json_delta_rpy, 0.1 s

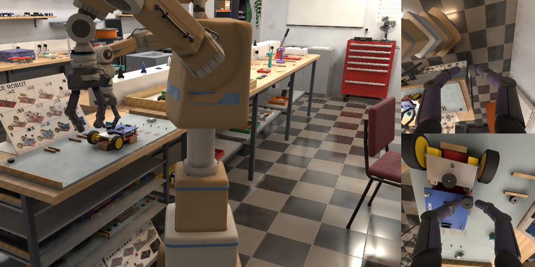R 385 -372 88, 0 0 -100, 92 -40 0, 28, tips 0 -24 146, 0 21 147. L 308 307 302, 0 -1 -100, 63 78 0, 31, tips 0 24 146, 0 -23 147. Base. Camera 88 1237 588, -6 -95 -32, -100 6 2

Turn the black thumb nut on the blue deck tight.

{"right": {"grip": 0.24, "thumb": {"thumb_x": 0.0, "thumb_y": 1.2, "thumb_z": -0.1}}, "left": {"grip": 0.25}}
